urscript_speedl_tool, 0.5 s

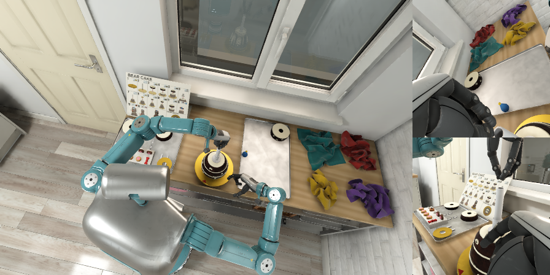R 204 1039 309, -65 75 -12, -32 -13 94, 48, tips 15 4 125, 15 90 125, 6 44 74. L 133 938 486, 0 100 0, -94 0 -34, 0, tips 15 -43 123, 24 -51 125, 6 -51 125. Base. Camera 1263, 6 87 49, 100 -7 0

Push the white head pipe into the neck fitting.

speedl(in_tool([0.000, 0.000, 0.000, 0.00, 0.00, 0.00]), a=5) # right
rq_move(128) # right
set_thumb([0.000, 0.000, 0.000]) # right
set_index([0.000, 0.000, 0.000]) # right
set_middle([0.000, 0.000, 0.000]) # right
speedl(in_tool([-0.001, 0.000, 0.035, 0.00, 0.01, 0.00]), a=5) # left
rq_move(255) # left
set_thumb([0.001, 0.000, 0.002]) # left
set_index([0.000, 0.000, 0.000]) # left
set_middle([0.000, 0.000, 0.000]) # left
set_base([0.000, 0.000, 0.000])
